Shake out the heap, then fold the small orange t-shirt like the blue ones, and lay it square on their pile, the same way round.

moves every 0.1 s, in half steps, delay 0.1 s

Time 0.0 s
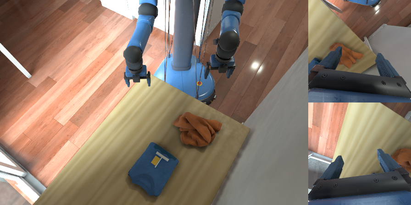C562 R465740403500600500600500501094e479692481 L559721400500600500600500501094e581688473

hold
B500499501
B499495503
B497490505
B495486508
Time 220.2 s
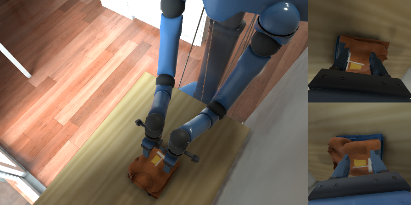C562 R478756322483595475553530579056e500740406 L502756305483595475448470420056e560744367

R505476544487500508500 L535476529487500508500
R509480557487500508500 L547480539487500508500
R510484565487500510500 L549482543487500510500
R511482569487500510500 L551482543487500510500
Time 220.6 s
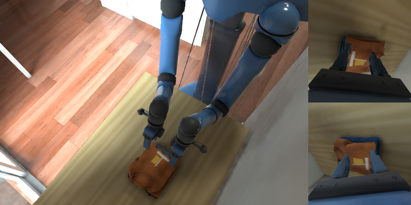C562 R479752331478591466550540576056e502746414 L509752311478592466449460424056e566750373

R507480570487500510500 L553482542485500508500
R505480572487500510500 L553480542485500508500
R506480576485500510500 L553478542487500508500
R506480576487500508500 L553478542487500508500
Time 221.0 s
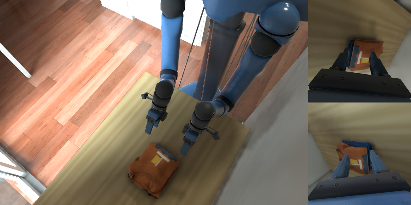C562 R481747347471585457547552571056e505754428 L521747320471585456453448429056e576757383

R504482564489500508500 L546482535489500508500
R503486548493500507500 L535488527491500505500
R502494526496502503500 L518494513
hold
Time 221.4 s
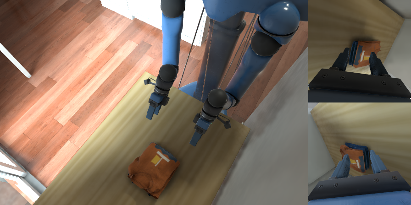C562 R482743361466579449543561566056e507759441 L531743329466579449456439434056e585761392

R498500498500500500500
hold
hold
hold
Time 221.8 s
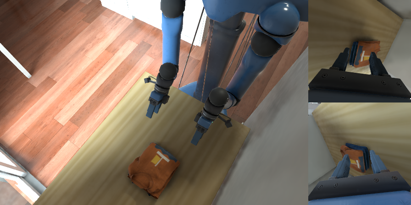C562 R482743362466579449543562566056e507760442 L532743329467579449456439434056e585761393

hold
hold
L500500500
L500500500500500502500
hold
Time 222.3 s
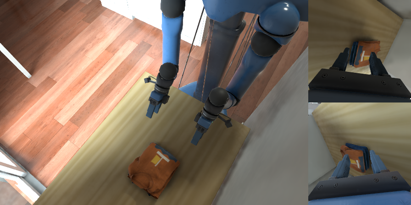C562 R482743362466579449543562566056e507760442 L532743329466579449456439434056e585761392

hold
hold
hold
hold
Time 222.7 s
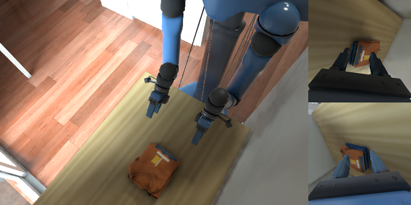C562 R482743362466579449543562566056e507760442 L532743329466579449456438434056e586761393

hold
hold
hold
hold
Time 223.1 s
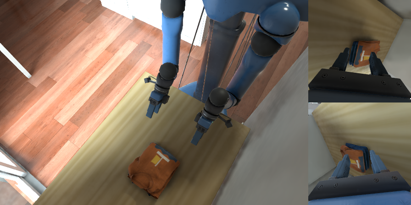C562 R482743362466579449543562566056e507760442 L532743329466579449456438434056e586761393

done
